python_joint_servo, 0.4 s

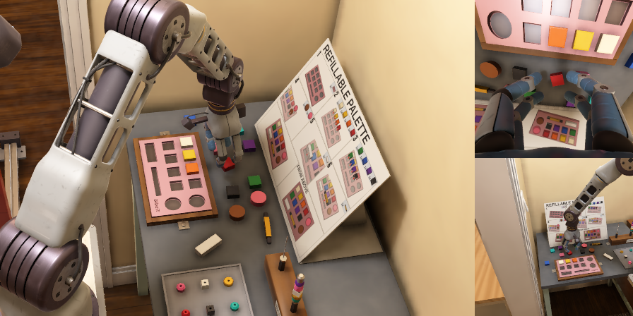R joints -47 43 102 -6 32 -46, 686 417 64, 8 0 -100, -14 99 -1, 38, tips 18 -26 147, 18 28 148, -18 26 147, -18 -26 147. Torso joints 416. Base. Camera 373 -773 1401, 19 65 -74, 98 -21 6
arm.servo_j([-0.823, 0.749, 1.778, -0.108, 0.560, -0.800])
arm.gripper.move(0.038)
arm.move_thumb(0.018, -0.026, 0.147)
arm.move_index(0.018, 0.028, 0.148)
arm.move_middle(-0.018, 0.026, 0.147)
arm.move_ring(-0.018, -0.026, 0.147)
torso.move(0.416)
base.move(0.000, 0.000, 0.000)

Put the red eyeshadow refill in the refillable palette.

arm.servo_j([-0.781, 0.852, 1.611, -0.004, 0.672, -1.111])
arm.gripper.move(0.037)
arm.move_index(0.018, 0.027, 0.147)
